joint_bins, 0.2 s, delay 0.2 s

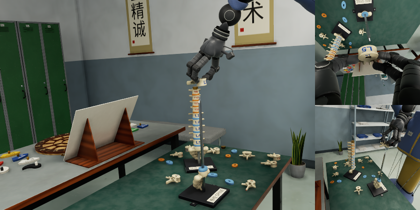R joints 136 8 -104 122 -70 6 121, 628 136 479, 49 5 -87, 10 99 12, 40, tips 0 -33 159, 15 34 161, -15 24 158. Torso joints 644. Base. Camera 55 1116 596, 62 -77 -18, -79 -61 -7

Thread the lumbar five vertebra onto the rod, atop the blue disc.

127 125 127 127 126 127 134 42 128 128 128 128 128 128 128 128 128 128 128 128 128
